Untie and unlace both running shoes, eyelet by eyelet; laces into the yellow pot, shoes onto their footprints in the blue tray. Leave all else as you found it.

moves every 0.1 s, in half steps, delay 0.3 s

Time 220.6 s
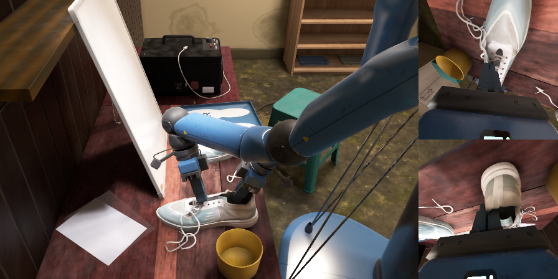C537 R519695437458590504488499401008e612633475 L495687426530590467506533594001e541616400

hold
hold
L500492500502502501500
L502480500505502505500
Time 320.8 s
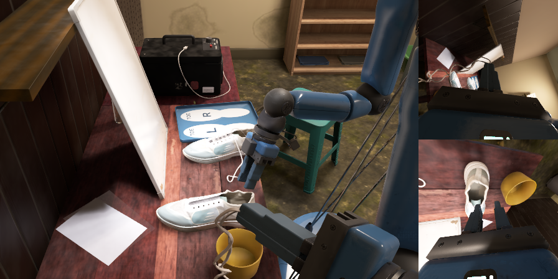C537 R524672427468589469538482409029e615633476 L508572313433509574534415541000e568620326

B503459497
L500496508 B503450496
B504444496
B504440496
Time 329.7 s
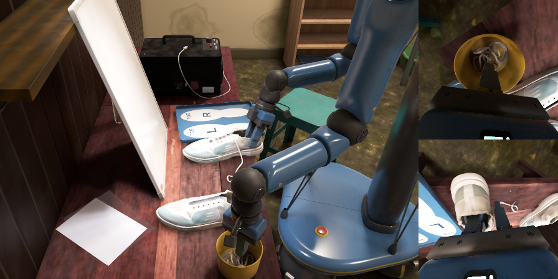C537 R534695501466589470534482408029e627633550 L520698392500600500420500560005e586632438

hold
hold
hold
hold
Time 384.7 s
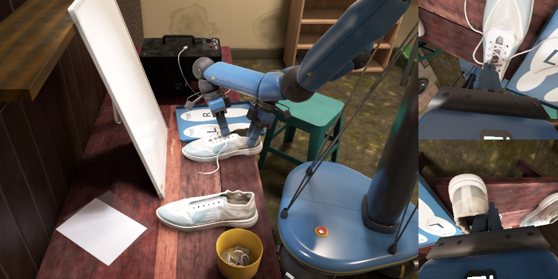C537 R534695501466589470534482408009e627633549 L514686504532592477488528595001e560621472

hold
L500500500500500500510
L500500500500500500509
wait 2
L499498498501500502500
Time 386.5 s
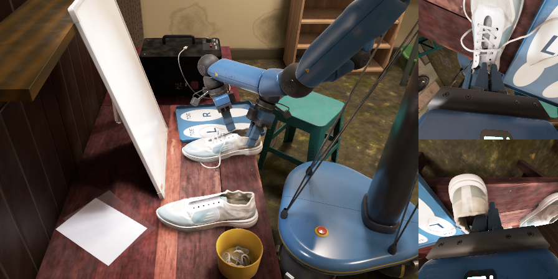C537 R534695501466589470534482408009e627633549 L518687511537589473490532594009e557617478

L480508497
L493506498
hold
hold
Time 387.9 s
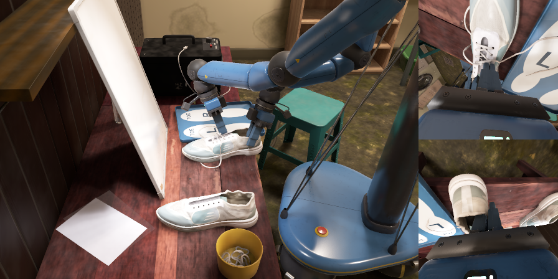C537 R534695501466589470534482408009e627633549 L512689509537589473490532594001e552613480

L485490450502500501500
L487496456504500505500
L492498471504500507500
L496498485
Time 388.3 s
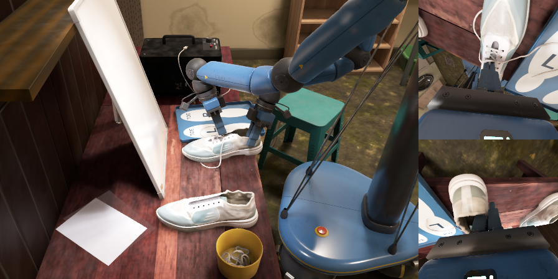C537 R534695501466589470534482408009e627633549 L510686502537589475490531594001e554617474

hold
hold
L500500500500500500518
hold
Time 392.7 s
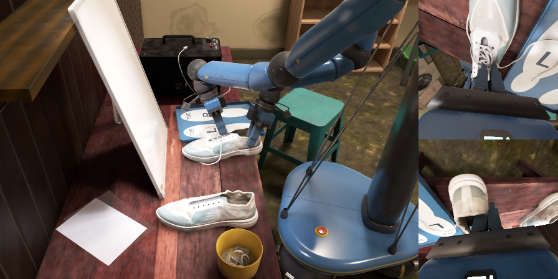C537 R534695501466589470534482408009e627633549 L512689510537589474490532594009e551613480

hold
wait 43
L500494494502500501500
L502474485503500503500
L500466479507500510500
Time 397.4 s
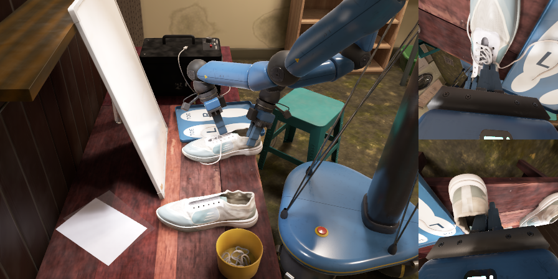C537 R534695501466589470534482408009e627633549 L512689510538589474490532594002e551613480

L498472480514500521500
L498472473518498526500
L496464466521498529500
L495462454518498526500
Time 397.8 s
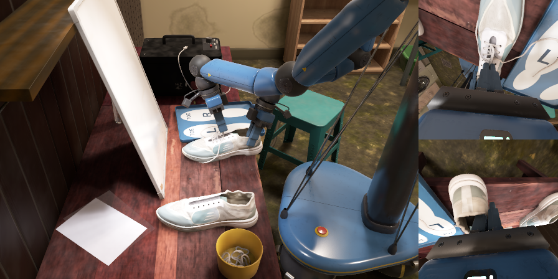C537 R534695501466589470534482408009e627633549 L512683506529593480487525596002e560621472

L493470440514498519500
L493498440507498502500
L495538454497498482500
L496552472492498473500
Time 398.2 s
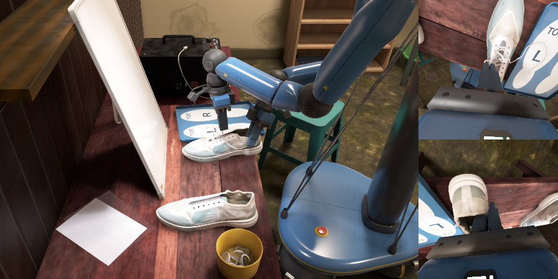C537 R534695501466589470534482408009e627633549 L511676494511599494482508598002e573629460

L497540482493498477500
L499520488496498487500
L501508496
hold
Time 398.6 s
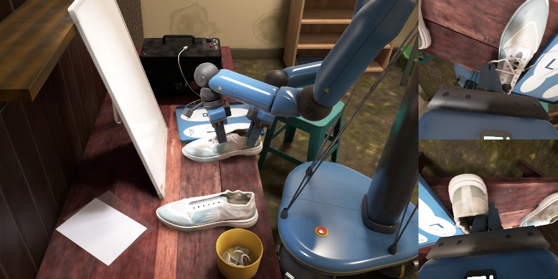C537 R534695501466589470534482408009e627633549 L510685488528596491482515597002e567627460

L500500500
hold
L500500500500500500517
hold
hold
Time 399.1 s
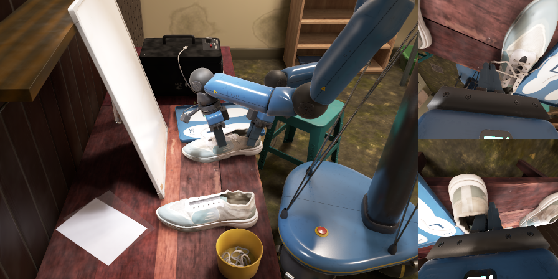C537 R534695501466589470534482408009e627633549 L510685487528595490482515597002e566626460

hold
hold
hold
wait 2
L500494500501500504500
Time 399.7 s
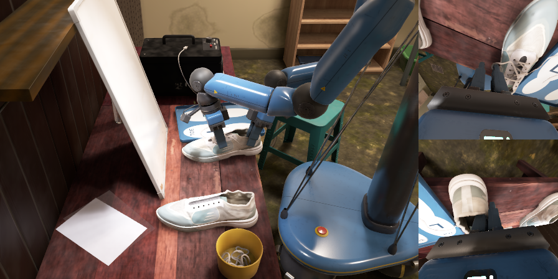C537 R534695501466589470534482408009e627633549 L510685487528595490482515597019e566626460

L500482500505500511500
L501466498509500518500
L503450497512500526500
L511456518509500522500
L523484556500502508500
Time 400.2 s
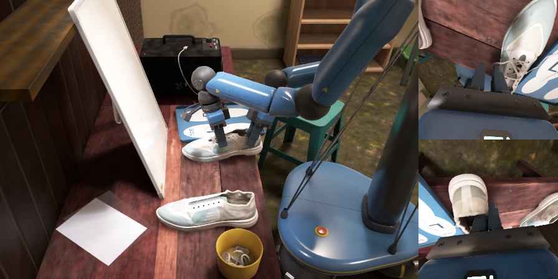C537 R534695501466589470534482408009e627633549 L510682487523597493481511598019e571628458

L528510583494504495500
L528520590491504490500
L525516578490504488500
L519512557493502490500
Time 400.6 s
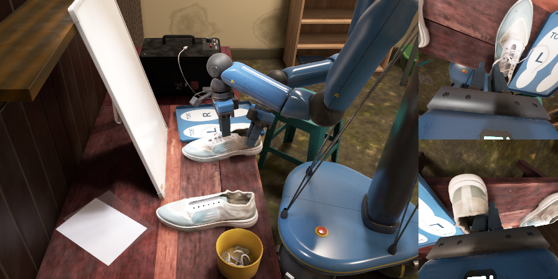C537 R534695501466589470534482408009e627633549 L514676495511599496481506598019e576629460

L512508534496500495500
L506502515
L501500502
hold
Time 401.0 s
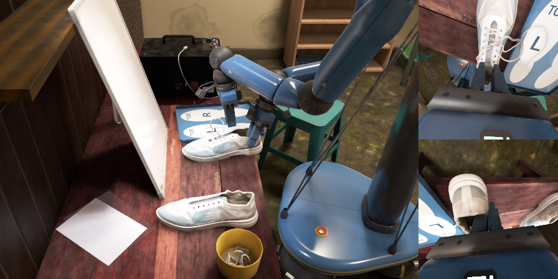C537 R534695501466589470534482408009e627633549 L519680510518598489484514598019e571626468

L500500500499500498500
L500500500
hold
hold
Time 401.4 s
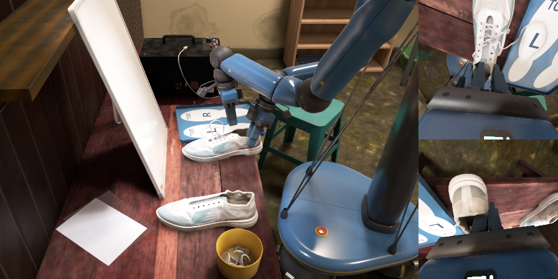C537 R534695501466589470534482408009e627633549 L520680511519598489484514598019e571626468

L500502500500500500491
L498510501496502495500
L498520501490502488500
L496526499485500484500
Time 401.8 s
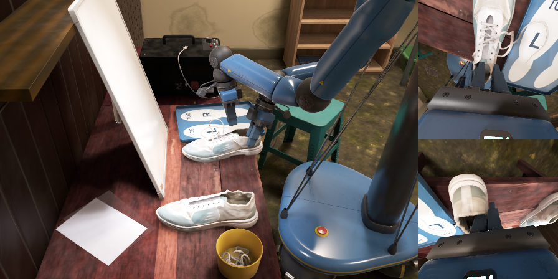C537 R534695501466589470534482408009e627633549 L520680511519598489484514598019e571626468

L498526499484500480500
L498520499486500481500
L494514500487500485500
L484510496493500492500
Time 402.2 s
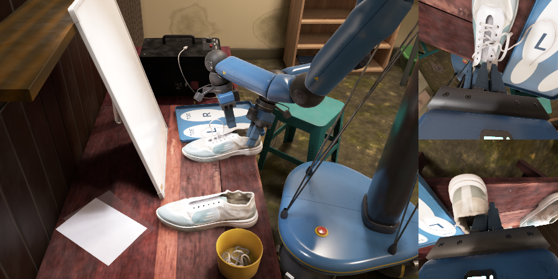C537 R534695501466589470534482408009e627633549 L519685511531593479488526596009e563622474

L476508495
L471510494
L474508495
L484506496
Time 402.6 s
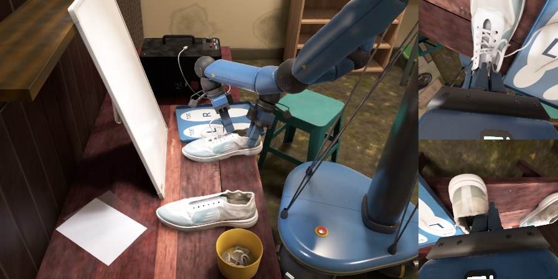C537 R534695501466589470534482408009e627633549 L516688510538589474490532594009e555616479

L493506498
hold
hold
hold
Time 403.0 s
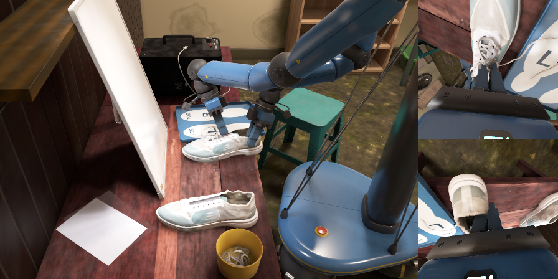C537 R534695501466589470534482408009e627633549 L512689510538589474490532594010e552613480

hold
hold
hold
hold
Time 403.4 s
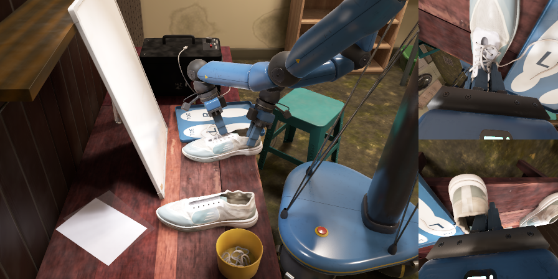C537 R534695501466589470534482408009e627633549 L512689510538589474490532594010e552613480

hold
hold
L500502500500500500495
L500502500500500500495
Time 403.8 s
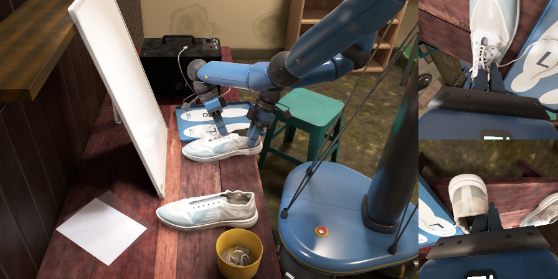C537 R534695501466589470534482408009e627633549 L512689510538589474490532594010e552613480

L500502500500502500495
hold
L500504500500500500500
hold
L501494496
L500476487
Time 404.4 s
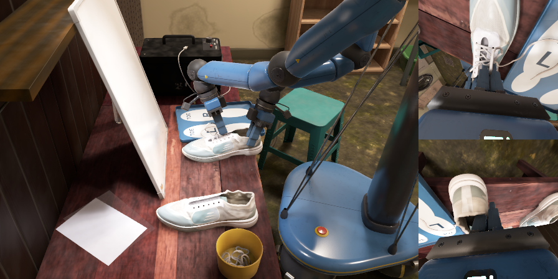C537 R534695501466589470534482408009e627633549 L512689510537589474490532594006e551613480

L501468481506500507500
L499474484513498517500
L499478482515498523500
L498472478516500525500
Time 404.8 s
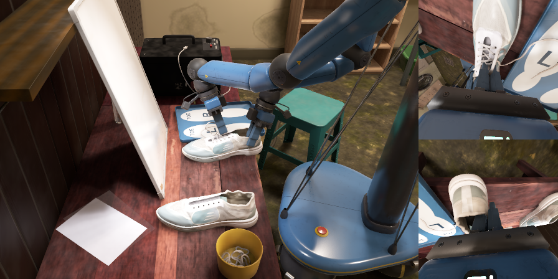C537 R534695501466589470534482408009e627633549 L512686508536590475490531595006e555617476

L495464470518500526500
L493456462519500528500
L493448454516498527500
L492444444512498526500
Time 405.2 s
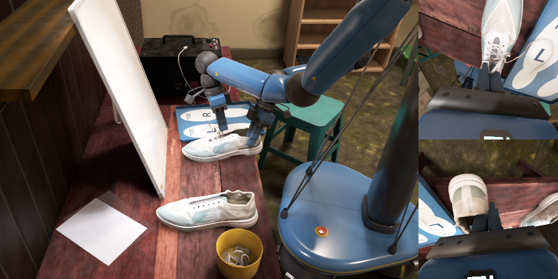C537 R534695501466589470534482408009e627633549 L512680503520597486485517597006e568626465

L491474440506498513500
L493526446497498490500
L493558456493498477500
L494562464492498473500
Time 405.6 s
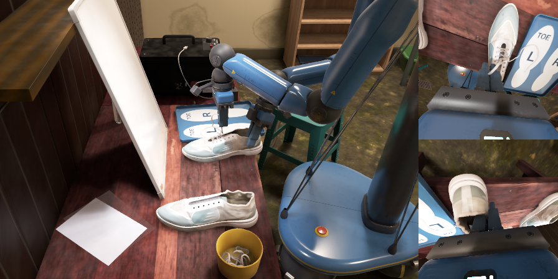C537 R534695501466589470534482408009e627633549 L510669491500600498482502598006e578630456

L497552474493498475500
L499536484495500483500
L499520490497500490500
hold
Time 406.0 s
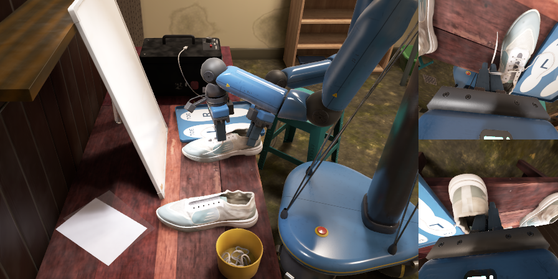C537 R534695501466589470534482408009e627633549 L509680483517598494481510598006e571629457

hold
L501500502500500500500
L500500500
hold
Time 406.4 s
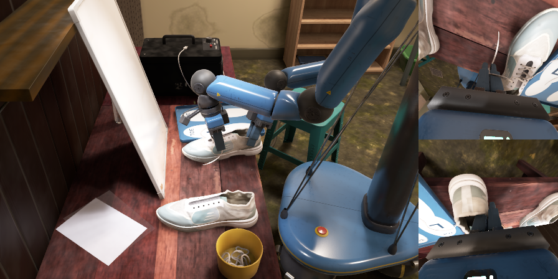C537 R534695501466589470534482408009e627633549 L509684481524597492482513597006e569628457

hold
hold
hold
hold
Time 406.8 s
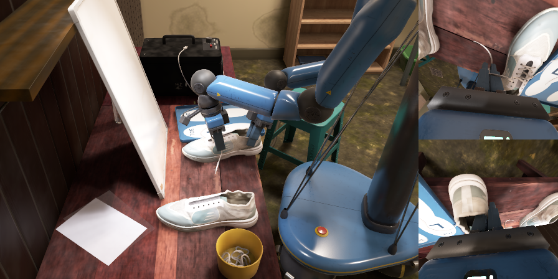C537 R534695501466589470534482408009e627633549 L509684481524597492482513597006e569628457

L500500500500500500513
hold
hold
hold
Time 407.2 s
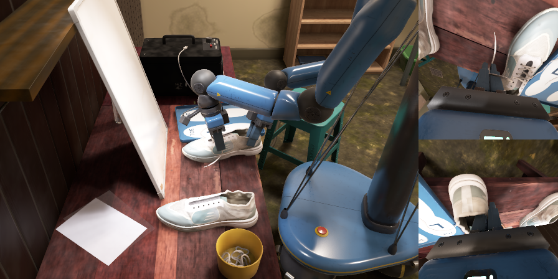C537 R534695501466589470534482408009e627633549 L509684481524597492482513597006e569628457

hold
hold
L500498500
L506488500502500506500
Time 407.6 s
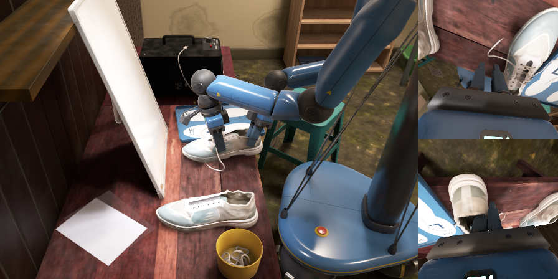C537 R534695501466589470534482408009e627633549 L509684481524597492482513597019e569628457

L513478502504500513500
L521474521505502517500
L525474545503504516500
L526488569500502506500
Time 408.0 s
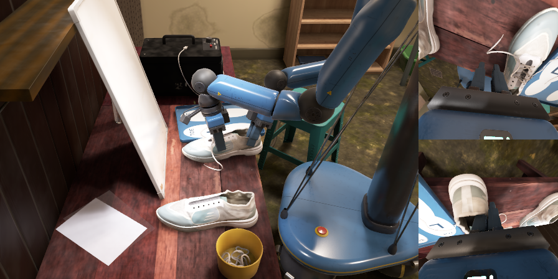C537 R534695501466589470534482408009e627633549 L510681481519598493481510598019e573629456

L523502587497502497500
L518508591495502491500
L518508584495502491500
L515504566496502493500
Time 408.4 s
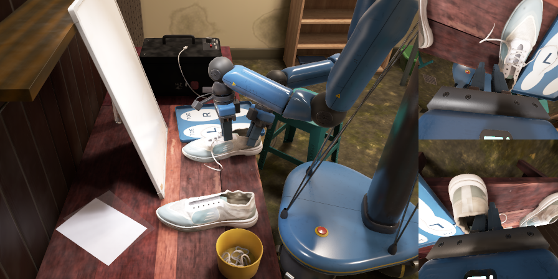C537 R534695501466589470534482408009e627633549 L516678493512599493482509598019e576630459

L511502545496502495500
L505502524499500496500
hold
hold
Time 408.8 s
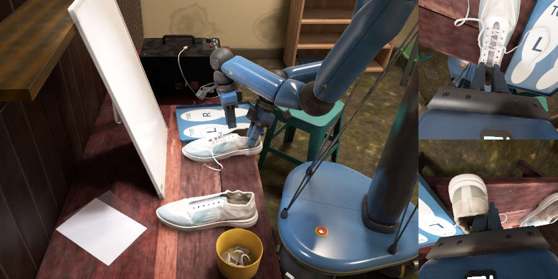C537 R534695501466589470534482408009e627633549 L519679510518598489485514598019e571627467

hold
L500510500496500495491
L498522499490502488500
L496526499486502481500
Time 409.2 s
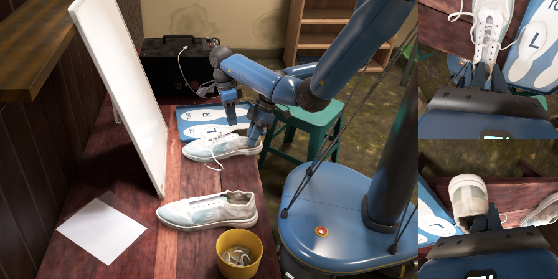C537 R534695501466589470534482408009e627633549 L519680512519598489485514598019e571626468

L498526501484500480500
L498520501484500482500
L493514498487500485500
L484510496493500492500
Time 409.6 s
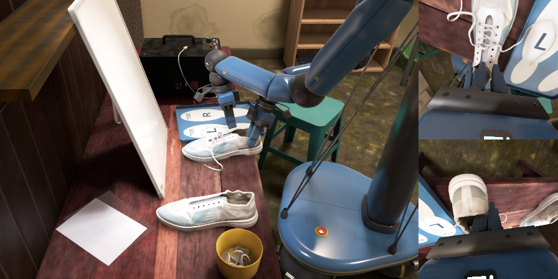C537 R534695501466589470534482408009e627633549 L519685511531593479488526596009e563622474

L476510495
L471508494
L473508493
L484508496
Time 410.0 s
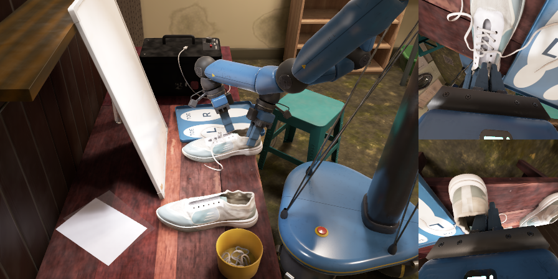C537 R534695501466589470534482408009e627633549 L516688511538589473490532594009e555616479

L494504500
L498504501
hold
hold
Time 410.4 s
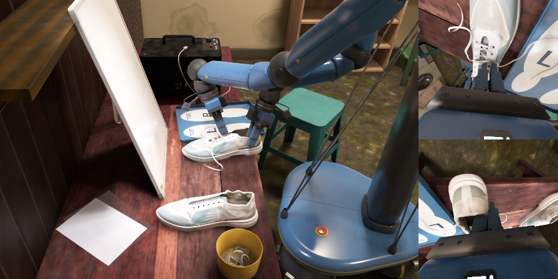C537 R534695501466589470534482408009e627633549 L512689510538589474490532594009e551613480

L503482497503500503512
L505462496508498506500
L503464489514498513500
L494474479520498519500
